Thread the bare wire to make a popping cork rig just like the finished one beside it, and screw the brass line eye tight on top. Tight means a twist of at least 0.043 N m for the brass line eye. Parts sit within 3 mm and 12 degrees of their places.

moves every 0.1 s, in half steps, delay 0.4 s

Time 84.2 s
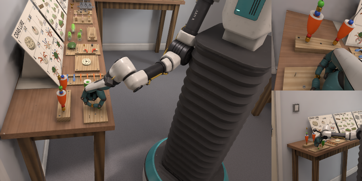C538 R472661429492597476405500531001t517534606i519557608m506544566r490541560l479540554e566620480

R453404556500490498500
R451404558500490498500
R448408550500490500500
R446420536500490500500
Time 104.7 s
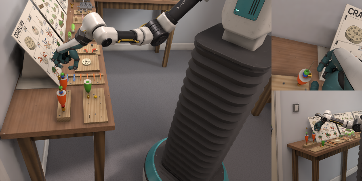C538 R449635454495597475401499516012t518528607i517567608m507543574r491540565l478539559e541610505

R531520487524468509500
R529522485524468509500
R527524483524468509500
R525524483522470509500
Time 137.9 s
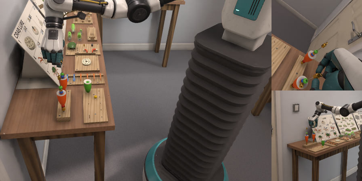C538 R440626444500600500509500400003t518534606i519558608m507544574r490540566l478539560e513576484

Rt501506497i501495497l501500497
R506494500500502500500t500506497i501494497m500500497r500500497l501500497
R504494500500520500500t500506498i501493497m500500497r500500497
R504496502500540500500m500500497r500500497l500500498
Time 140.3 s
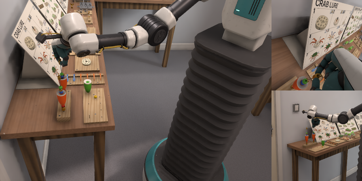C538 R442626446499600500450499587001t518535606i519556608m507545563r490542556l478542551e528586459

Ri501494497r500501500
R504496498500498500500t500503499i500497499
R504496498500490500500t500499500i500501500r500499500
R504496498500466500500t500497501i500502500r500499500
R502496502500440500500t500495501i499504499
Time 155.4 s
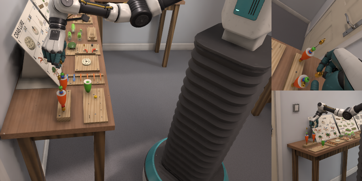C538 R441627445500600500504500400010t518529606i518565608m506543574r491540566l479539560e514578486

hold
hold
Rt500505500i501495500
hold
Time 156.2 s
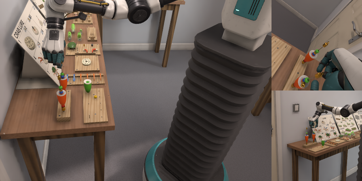C538 R441627445500600500509500400007t518532607i518562608m506543574r491540566l479539560e513577485

Rt500500499i501499499
Rt500503497i501497497m500500497r500501498l500501498
Rt501505496i501495496r500500497l501500497
Rm500500497l501501497
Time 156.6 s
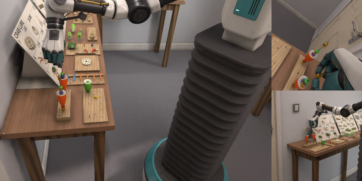C538 R441627445500600500509500400002t518534607i518557608m506543574r491540566l479539560e513577485

R504496500500510500500t501506498i501494498m500500497r500500497l501501497
R504496502500530500500m500500497r499500497
R506496502500550500500i501494498m500500497l500500498
R506494502500560500500t501507497i501493497m500500497r500500497l500500498
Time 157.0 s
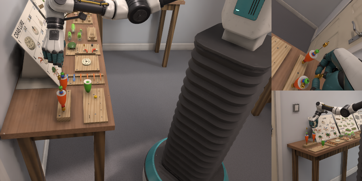C538 R441627445500600500509500400000t518535605i519556607m507544572r491540564l479539558e513577485

R506494500500568500500
R504494500500582502500m500500497r500501497l500501498
R504494500500594502500t501506497i501495497m500500497l500501498
R506494498498600500500t501507497i501494497
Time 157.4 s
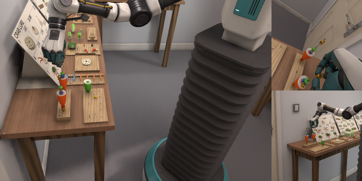C538 R441627445500600500481500402000t518535606i519555608m507544568r490540560l479540554e518587494

R506496498498606500500m500501498r500501499l500501498
R506496498500612500500t501508497i501493497r500501499
R504496500502616500500m500501499
R504496498502618500500
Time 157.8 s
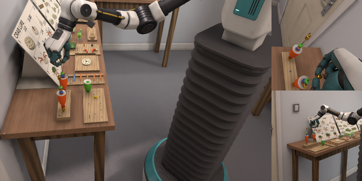C538 R441627446499600500436500424000t518535606i519555608m507544564r490541558l478541552e527598498

R504498498502618500500i501493496r499501499
R506498498502618500500
R504496498502618500500
R506496498502604498500
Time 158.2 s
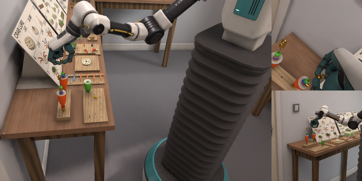C538 R442627446500600499401500488000t518536606i519555608m507545563r490542557l478542551e533603484

R506496498502590498500
R506496500502578498500
R506494500502554500500i501495498r500501500
Rt500503499i501496498
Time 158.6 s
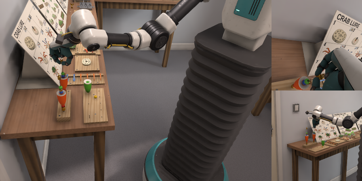C538 R442627445499600499427500568000t518538605i519553607m507545562r489542556l478542551e531594466

R506494500500506500500
Rt500504499
Ri500496498
R504496500500498500500t499503499i500497498
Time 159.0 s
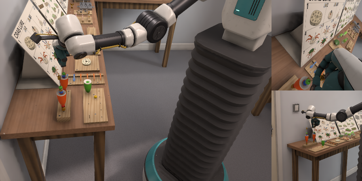C538 R442627445500600500457500590000t519539605i519551607m507545562r490543556l478542551e527582457

R502496500500496500500t499499500i499502499m500500502r500499502l501499503
R502496502500484500500t499493502i499510500m500499507r500499505l501497505
R502496502500458500500t499490501i498513500m500499510r500498509l500499506
R502498502500432500500i499512501m500499510r500498507l500499504
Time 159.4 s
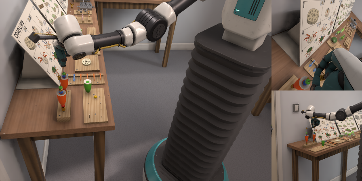C538 R442627445500600500457500591000t519539606i519551608m507545562r490543556l478542551e527582457

R502498502500414500500
R502494502500400500500i500501500r500500502l500500502
R502494502500390500500r500500501
R500494500500384500500
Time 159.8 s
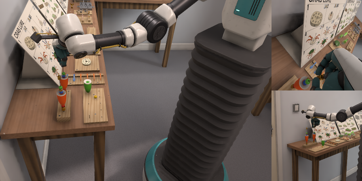C538 R442627445500600500436500577008t517531607i518563607m507544572r490541564l478540557e530590462

R500494498498382500500l501500501
R500494498498382500500
R500494498498384500500l501499501
R500494496498388500500
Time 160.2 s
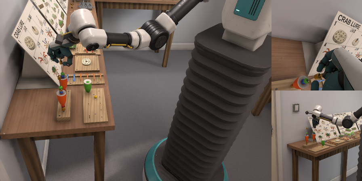C538 R442626446501600501404500526010t517529607i518565608m507544574r490540566l478540558e533602479

R500494496496394500500
R500494496496398500500
R502494498496402500500
R502494498498414500500
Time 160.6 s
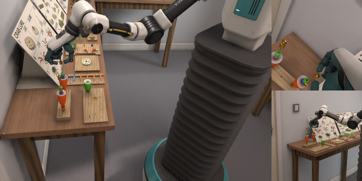C538 R441626445500600502418501442010t517529607i518565608m507544574r490540566l479539559e528599495

R502494498498430500500
R502494498498442500500
R502494498500446500500
R504494498500458500500
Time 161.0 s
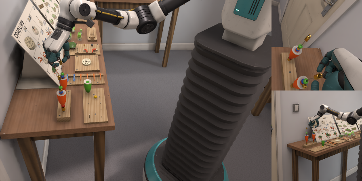C538 R441626444500600500464500407010t517529607i518565608m507544574r490540566l479539560e520589495

R506494498500476500500
hold
hold
hold
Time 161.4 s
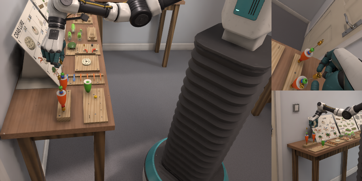C538 R440626444500600500503500400010t517529607i518565608m507544574r490540566l479539560e513577485

hold
hold
hold
R508496498
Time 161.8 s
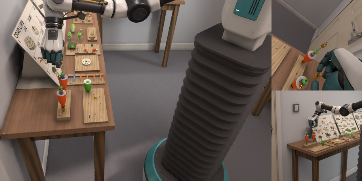C538 R440626444500600499510499400010t517529607i518565608m507544574r490540566l479539560e513575484

hold
hold
hold
Rt500505500i500495501
hold
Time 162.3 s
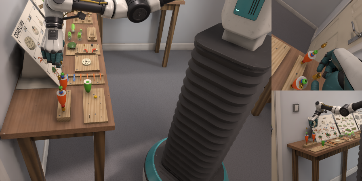C538 R441626444500600500509500400010t517529607i518565608m507544574r490540566l479539560e513576484

Ri500495500
Ri501494500
Rt500501500i501494500
Rt501502500i501494500
Rt500500498i500499498
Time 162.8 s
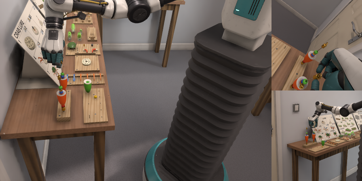C538 R441626444500600500509500400004t517533607i518561609m507544574r490540566l479539560e513576484

Rt501503497i501497497m500500498r500500498l500500498
Rt501506496i501495496m500500497r500500497
Rm500500497l501500497
R504494502500504500500t500507498i501493497m500500497r500500497
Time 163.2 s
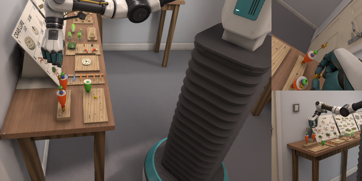C538 R441626444500600500509500400002t518533607i519556609m507544574r490540566l479539560e513576484

R504494502500520500500m500500497r500500497l501501497
R504494502500540500500m500500497
R506496502500554500500t501507497i501493496m500500497r500500497l500500498
R506496502500558500500m500500497l500500498
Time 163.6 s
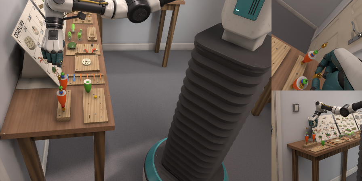C538 R441626444500600500509500400000t518535606i519556608m507544571r490540563l479539557e513576484

R504496502500568500500m500500497r500501497l500500498
R504496502500582500500
R506496502500596500500m500500497r500501498l500501498
R506496500500602500500
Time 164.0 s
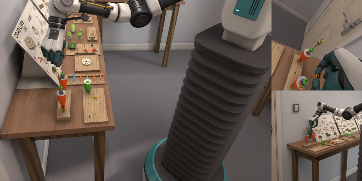C538 R441626444500600500482500402000t517535606i519556608m507544567r490540560l479540554e519587493

R504496500500608500500
R504496500502612500500m500501499r500501499l500501499
R504496500502616500500
R506496500502618500500
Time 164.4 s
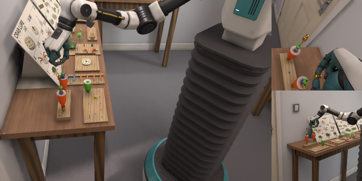C538 R441626445500600500432500427000t517535606i519556608m507544564r490541557l479540552e527598497

R506496502502618500500r499501499
R506496500502620500500
R506496500504614498500
R508496498504600498500
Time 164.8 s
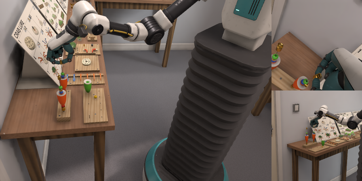C538 R441626446500600499400500504001t517535606i519556608m507545563r490542556l478542551e533602482

R508496498502586498500
R508496498502572498500
R506496498502544498500
hold
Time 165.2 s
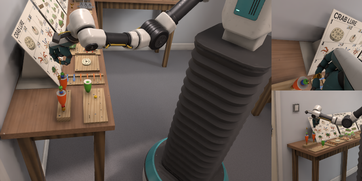C538 R441626446500600499424500565001t517535606i519556608m507545563r490542556l478542551e530593465

R504496502500504500500
hold
hold
R504494500t502506497r500501500
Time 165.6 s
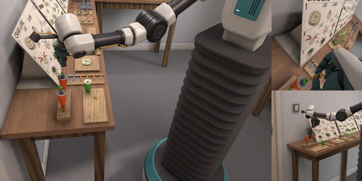C538 R442626445501600501456500590001t517535606i519556608m507545563r490542556l478542551e526582457

R504494500500496500500t501503498i501497498
R504494500500490502500t500499500i500501500r500499500
R504496500500466502500t500498500i500502500r500499500
R504496500500440500500t499495501i499504500
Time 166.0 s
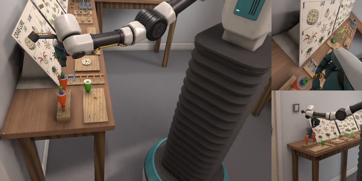C538 R442626446501600500457500590001t517535606i519556608m507545563r490543556l478542551e526582457

R504496502500422500500t500493501i499508499m500499503r500499502l500499502
R502496502500408500500t500496500m500499506r500499503l500499503
R500498500500396500500t500500499m499500507r500499507l501498506
R500496500500388500500i500501500m499500506r500499506l500500504
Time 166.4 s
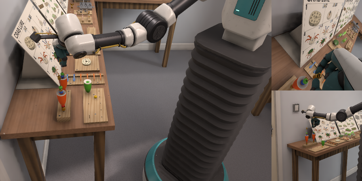C538 R442626446500600500439500579005t517532607i518558608m507545563r490542556l478542551e529590462

R500496498498388502500t500501500m500500506l500500502
R500496498498386502500r500500502l500500502
R502496498498386500500m500500502r500500502
R502494498500388500500m500500501r500500502
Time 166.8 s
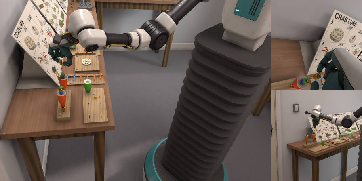C538 R442626446500600501403500524011t517529606i518565607m506544570r490540562l478540556e533601477

R502496496498390500500r500500502l501500501
R502496496498396500500l501500501
R502494496498400498500
R502492496498428498500l500499501
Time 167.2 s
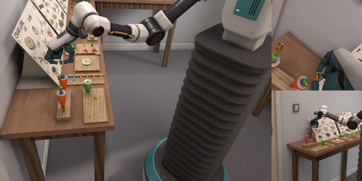C538 R441626445499600501409500458010t517529607i518565608m506544573r490540565l478540558e530601494

R502492498496464500500
R504496500
hold
hold
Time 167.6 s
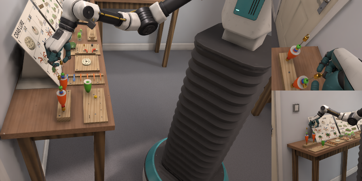C538 R441626444499600501457500410010t517529607i518565608m506543574r490540566l479540559e521592496

hold
hold
R502498500
R500498500
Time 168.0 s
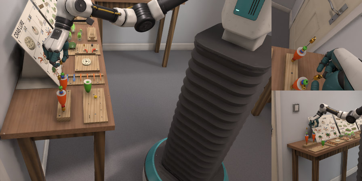C538 R441626444499600499465499406010t517529607i518565608m506543574r490540566l478539559e521591497

hold
hold
hold
Rt500505500i500495501
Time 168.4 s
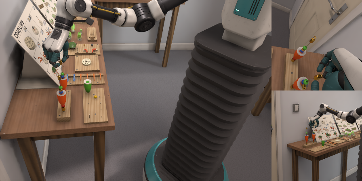C538 R441626444499600499465499407010t517529607i518565608m506543574r490540566l478539559e521591496

hold
Ri500495500
Ri501494500
Rt500501500i501494500
Rt501502500i501494500
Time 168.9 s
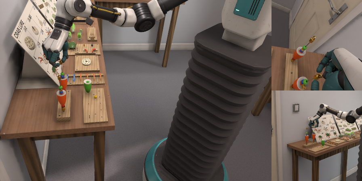C538 R441626444499600499464499407004t517533607i518561609m506543574r490540566l478539559e521591496

R504496500502510500500t501502498i501496497r500500499
R504496502502540500500t502510494i502491493m500500497r500500497l501501498
R504496502500568500500t502517489i503485488
R506496502498584500500m500500497r500500497l501501497
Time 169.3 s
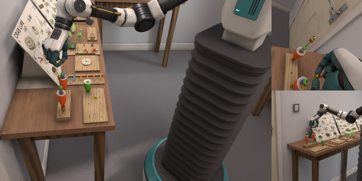C538 R441626444499600499464499407001t517534607i519556609m506543574r490540566l478539559e521591496

R506494500500580500500t502518489i503483489m500500497r500500497
R504494500500562500500m500500497l500500498
R502494498500544500500m500500497r500500497l500500498
R502496500502532500500m500500497l500500498
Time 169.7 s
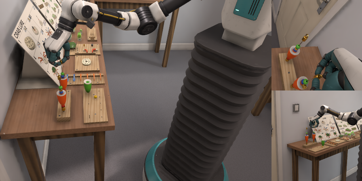C538 R441626445500600499427499431000t517535606i519556608m507544571r490540563l479540557e526597498

R502496502502530500500m500500497r500501497l500501498
R504496502502528500500
R504496500500528500500m500500497r500501497l500501498
R504496500500528500500
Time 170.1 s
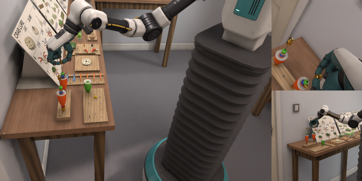C538 R441626445499600500410499456000t517535606i519556608m507544567r490540560l479540554e530601494

R504496500500528500500
R504496500502528500500m500501499r500501499l500501499
R504496500502530500500
R504496500500530500500
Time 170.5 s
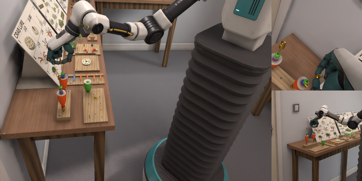C538 R441626445499600500403499474000t517535606i519556608m507544564r490541557l478541552e531602490

R504496500500530500500
R504496502500528500500
R504496502500526498500
R504496502500520500500
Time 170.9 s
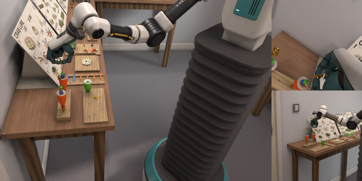C538 R441626445499600500400499494000t517535606i519556608m507545563r490542556l478542551e533603485

R504496502502514500500
R504498500502510500500
R504498500500510498500
R504498500500510500500
